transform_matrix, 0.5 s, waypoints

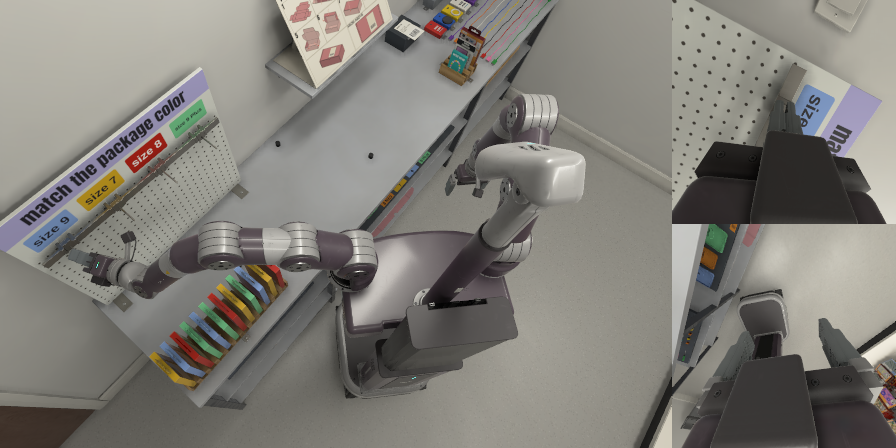R 344 -228 216, 0 0 -100, 0 -100 0, 94. L 151 882 406, 44 89 -12, -16 21 96, 4. Base. Camera -292 293 1435, 41 -7 -91, -11 -99 2
right matrix: 1.000 0.000 -0.001 0.344 0.000 -1.000 -0.001 -0.228 -0.001 0.001 -1.000 0.216; gripper: 0.094
left matrix: -0.883 -0.162 0.441 0.151 0.405 0.214 0.889 0.882 -0.239 0.963 -0.123 0.406; gripper: 0.004
base: 0.000 0.000 0.000

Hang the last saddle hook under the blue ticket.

right matrix: 1.000 0.000 -0.002 0.344 0.000 -1.000 -0.001 -0.227 -0.002 0.001 -1.000 0.216
left matrix: -0.878 -0.174 0.445 0.151 0.412 0.199 0.889 0.882 -0.244 0.964 -0.103 0.395; gripper: 0.036
